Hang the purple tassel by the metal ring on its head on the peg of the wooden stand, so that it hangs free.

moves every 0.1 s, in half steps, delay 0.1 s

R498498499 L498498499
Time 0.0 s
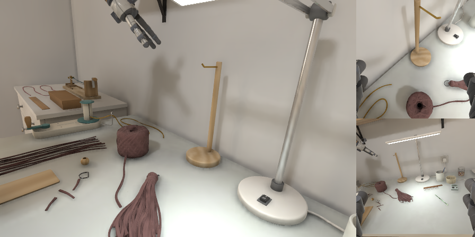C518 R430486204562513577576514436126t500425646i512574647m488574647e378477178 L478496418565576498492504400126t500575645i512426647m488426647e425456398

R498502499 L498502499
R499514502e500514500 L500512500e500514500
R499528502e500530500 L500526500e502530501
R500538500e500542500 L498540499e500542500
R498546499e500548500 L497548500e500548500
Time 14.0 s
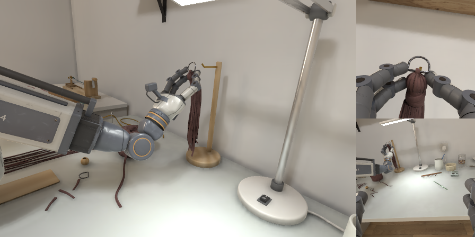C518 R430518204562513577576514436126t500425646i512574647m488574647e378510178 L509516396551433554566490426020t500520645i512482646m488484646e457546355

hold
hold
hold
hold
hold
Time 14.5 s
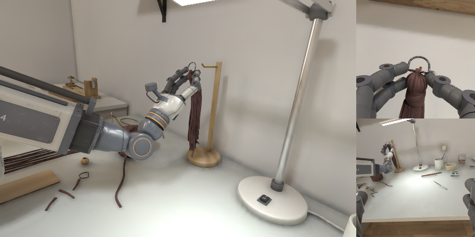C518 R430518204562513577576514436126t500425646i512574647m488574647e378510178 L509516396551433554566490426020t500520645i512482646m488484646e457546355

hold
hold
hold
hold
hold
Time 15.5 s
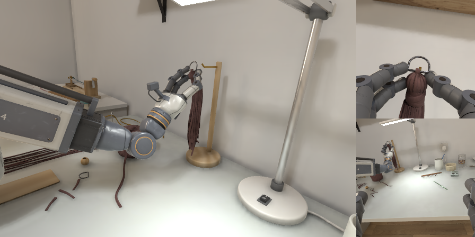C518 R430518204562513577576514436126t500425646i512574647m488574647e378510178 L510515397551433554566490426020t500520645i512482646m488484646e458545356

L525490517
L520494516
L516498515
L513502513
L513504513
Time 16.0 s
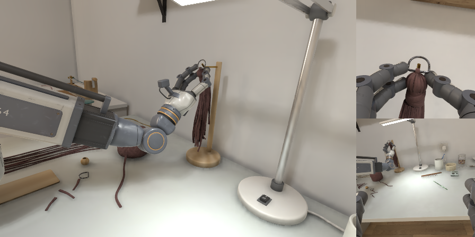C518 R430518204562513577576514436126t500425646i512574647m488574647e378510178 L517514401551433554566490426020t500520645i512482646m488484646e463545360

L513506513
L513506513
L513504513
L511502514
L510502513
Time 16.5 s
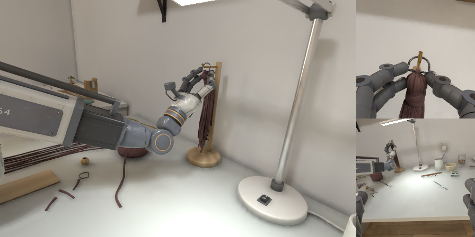C518 R430518204562513577576514436126t500425646i512574647m488574647e378510178 L521516405551433554566490426020t500520645i512482646m488484646e468547363

L510502510
hold
hold
L497498500
hold
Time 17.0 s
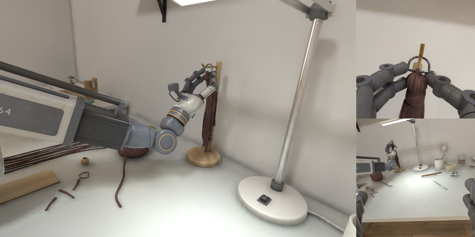C518 R430518204562513577576514436126t500425646i512574647m488574647e378510178 L523517407551433554566490426020t500520645i512482646m488484646e470548365

hold
hold
hold
hold
hold
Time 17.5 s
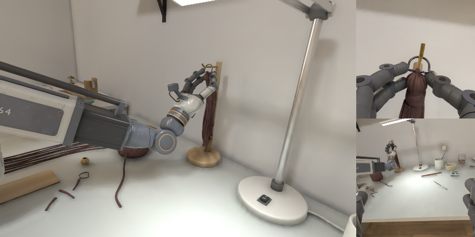C518 R430518204562513577576514436126t500425646i512574647m488574647e378510178 L523517407551433554566490426020t500520645i512482646m488484646e470548365

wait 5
Lt500495499i500506498m500503499
Lt500499500i500501500m500501500
Lt500501500i500499500m500499500
Lt500502500i500497500m500497500
Lt500503500i500496500m500496500
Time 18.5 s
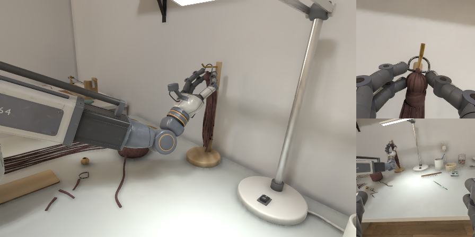C518 R430518204562513577576514436126t500425646i512574647m488574647e378510178 L523517407551433554566490426022t500521645i512482647m488483647e470548365

Lt500506500i500493500m500492500
Lt500508500i500491500m500490500
Lt500505500
Lt500503500
hold
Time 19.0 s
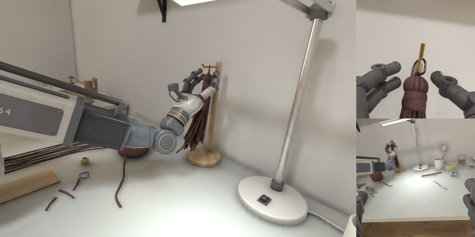C518 R430518204562513577576514436126t500425646i512574647m488574647e378510178 L523517407551433554566490426039t500529645i512472647m488473647e470548365

L497500497t500507500i500494500m500494500
L490506490t500515500i500486500m500486500
L484514479t500519500i500481500m500481500
L480520468
L480522455
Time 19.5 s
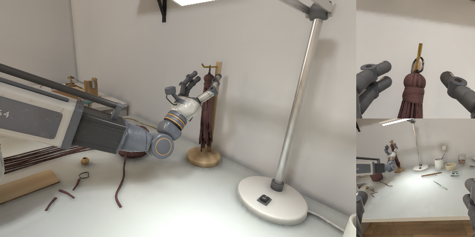C518 R430518204562513577576514436126t500425646i512574647m488574647e378510178 L520520403551433554566490426072t500545645i512456647m488457647e468549363

L485522442
L490522436
L497518433
L503512438
L507506449
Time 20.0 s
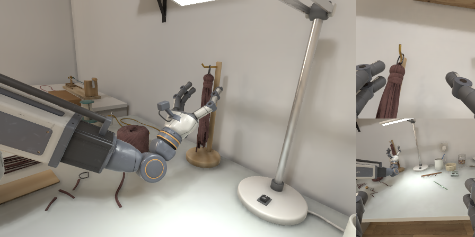C518 R430518204562513577576514436126t500425646i512574647m488574647e378510178 L518526387551433554566490426081t500550645i512451647m488451647e465554350

L506502464
L502500481
hold
hold
hold
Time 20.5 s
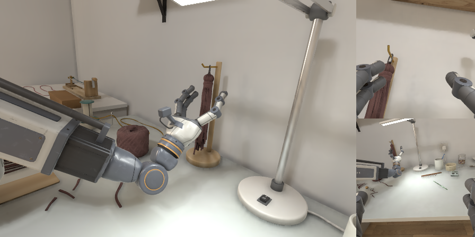C518 R430518204562513577576514436126t500425646i512574647m488574647e378510178 L519527380551433554566490426081t500550645i512451647m488451647e466555343

hold
hold
hold
hold
hold
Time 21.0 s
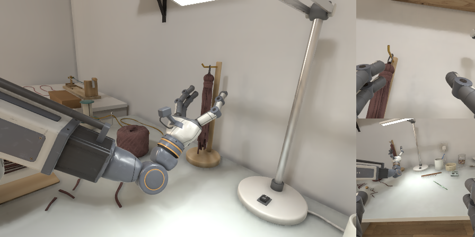C518 R430518204562513577576514436126t500425646i512574647m488574647e378510178 L519527380551433554566491426081t500550645i512451647m488451647e466555344

hold
hold
hold
hold
hold
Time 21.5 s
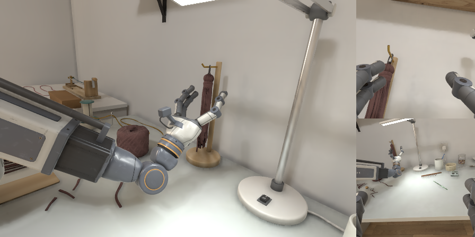C518 R430518204562513577576514436126t500425646i512574647m488574647e378510178 L519527380551433554566491426081t500550645i512451647m488451647e466555344

hold
hold
hold
hold
hold
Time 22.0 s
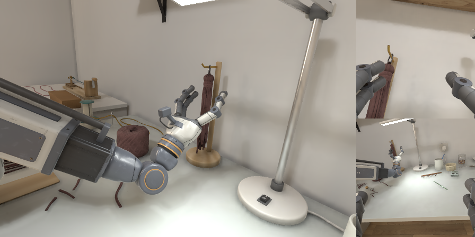C518 R430518204562513577576514436126t500425646i512574647m488574647e378510178 L519527380551433554566491426081t500550645i512451647m488451647e466555344

hold
hold
hold
hold
hold
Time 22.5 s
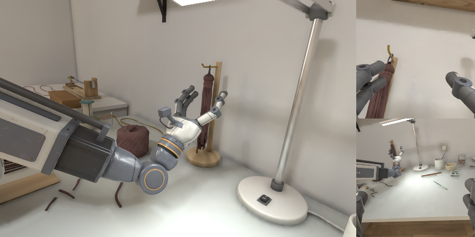C518 R430518204562513577576514436126t500425646i512574647m488574647e378510178 L519527380551433554566491426081t500550645i512451647m488451647e466555344

done
